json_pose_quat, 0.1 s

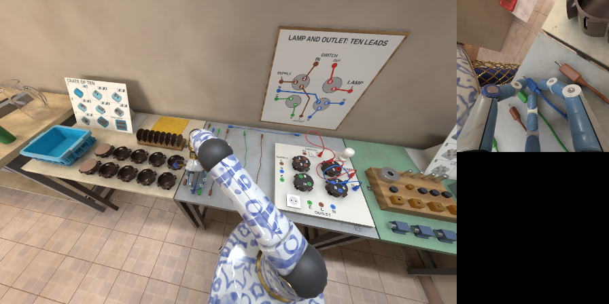R 304 399 19, -66 -4 -75, 75 3 -66, 22, tips 0 -20 147, 16 9 146, -17 9 146. Base. Head 12 52. Camera 14 166 717, 61 12 -78, 20 -98 0
{"arm": {"position": [0.304, 0.399, 0.019], "rotation": [0.241, -0.648, -0.675, 0.259], "gripper": 0.022, "thumb": [0.000, -0.020, 0.147], "index": [0.016, 0.009, 0.146], "middle": [-0.017, 0.009, 0.146]}, "base": [0.000, 0.000, 0.000], "head": [0.202, 0.900]}

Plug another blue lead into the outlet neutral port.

{"arm": {"position": [0.295, 0.398, 0.017], "rotation": [0.242, -0.647, -0.675, 0.260], "gripper": 0.024, "index": [0.017, 0.010, 0.146], "middle": [-0.017, 0.010, 0.147]}}
